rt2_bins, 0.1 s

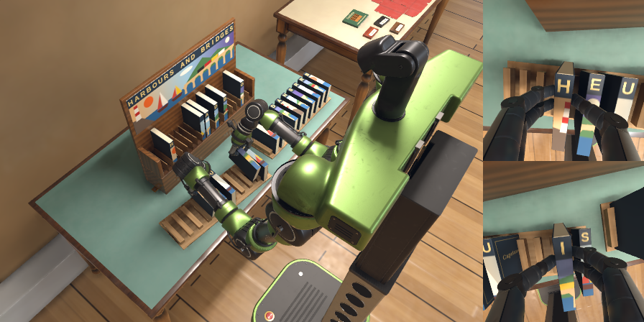R 556 -146 159, 14 -9 -99, -13 -99 7, 18, tips 0 -17 144, 12 18 146, -12 18 146. L 585 86 129, 15 7 -99, -11 -99 -9, 18, tips 0 17 144, 12 -18 146, -12 -18 147. Base. Camera -96 658 1480, 37 -47 -80, -78 -63 0

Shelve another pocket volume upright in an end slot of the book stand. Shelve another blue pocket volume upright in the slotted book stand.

0 128 128 146 127 115 129 248 128 128 128 128 128 128 128 128 128 128 128 136 127 114 129 248 128 128 128 128 128 128 128 128 128 128 128 128
